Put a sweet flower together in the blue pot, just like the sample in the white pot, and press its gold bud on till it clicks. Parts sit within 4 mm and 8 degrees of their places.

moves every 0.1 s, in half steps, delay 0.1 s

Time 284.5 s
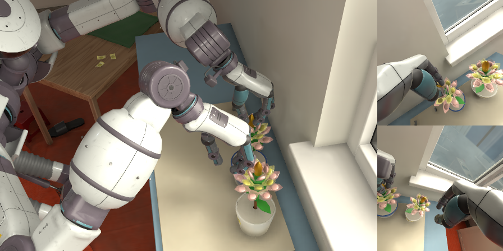C546 R506685400499600500596501472019t521539653i530577655m505578655e407691344 L526702450496600493400496498008t522457653i530430654m505427654e457664560

L500522498t501483495i499510497m501507498
L502520500t501481494i499511496
L502510500
L502500500e498492498
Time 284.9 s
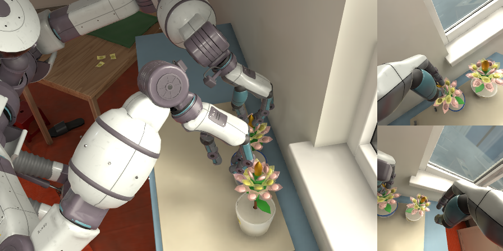C546 R506685400499600500596501472019t521539653i530577655m505578655e407691344 L525703450497600493400497498007t522457653i530431654m506427654e457664560

L502500498
hold
Lt501483495i499509497
Lt501481493i499510496
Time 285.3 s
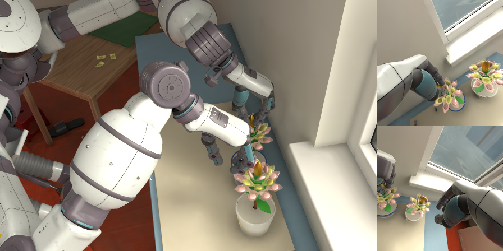C546 R506685400499600500596501472019t521539653i530577655m505578655e407691344 L526702450496600493400496498007t522457653i530431654m506427655e457663560

Lt501486496i500507498m501506498
Lt501489497i500505498m500505498
Lt500491497i500504498m500504498
L502502498t500494498i499503499m500503499
Lt500498500i500501500m501501500
L502500498t500501500i500499500m501499500
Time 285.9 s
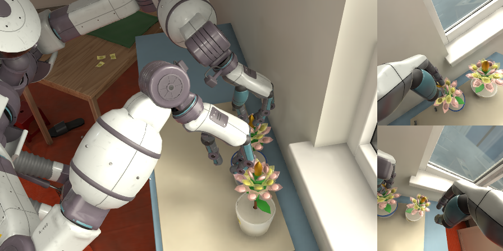C546 R506685400499600500596501472019t521539653i530577655m505578655e407691344 L526702450496600493400496498008t522458653i530430654m505427655e457663559

L502500498i500499500m500498500
L502500498t500499500m500499500
L502496498t500499500
L502490500t500502500i500497500m500498500
